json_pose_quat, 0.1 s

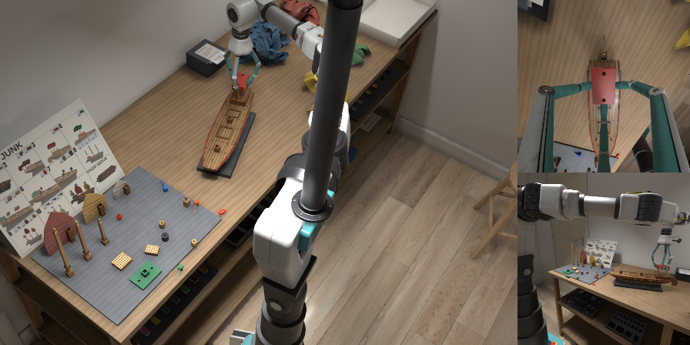R 505 -666 163, 0 0 -100, -95 30 0, 46, tips 0 -30 199, 26 16 200, -24 15 200. Base. Camera -233 734 1524, 27 -59 -76, -89 -46 5
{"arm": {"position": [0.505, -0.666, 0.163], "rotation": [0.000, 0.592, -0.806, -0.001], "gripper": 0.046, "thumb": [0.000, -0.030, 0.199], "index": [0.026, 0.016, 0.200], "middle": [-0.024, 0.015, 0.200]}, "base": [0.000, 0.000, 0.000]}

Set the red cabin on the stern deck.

{"arm": {"position": [0.504, -0.666, 0.158], "rotation": [-0.001, 0.589, -0.808, 0.002], "gripper": 0.032, "thumb": [0.000, -0.025, 0.198], "index": [0.018, 0.010, 0.198], "middle": [-0.020, 0.012, 0.198]}}
